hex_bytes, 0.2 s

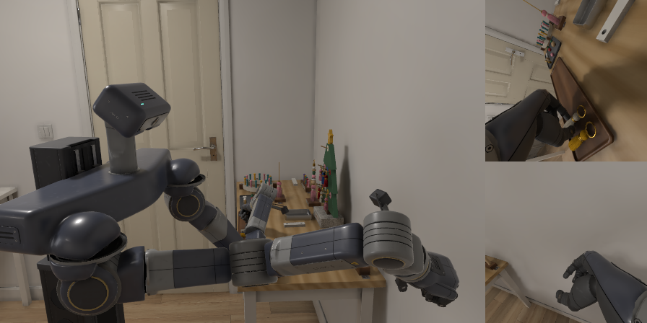R 315 400 619, 0 82 57, 100 -1 2, 14, tips 15 26 124, 15 67 126, 7 43 75, -10 41 66, -22 39 59. L -1 642 1435, -45 90 -1, 0 -1 -100, 4, tips 15 -32 124, 16 -58 125, 6 -44 69, -10 -40 61, -21 -40 55. Base. Camera 664, -1 24 97, 100 2 0

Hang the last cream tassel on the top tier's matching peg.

804800802800800800D928008008008008008008008008008008008008008008007EE81C70684388C7DFFF27FD7F37FC8008008008017FE7EA8018017ED7F88097EE800800800
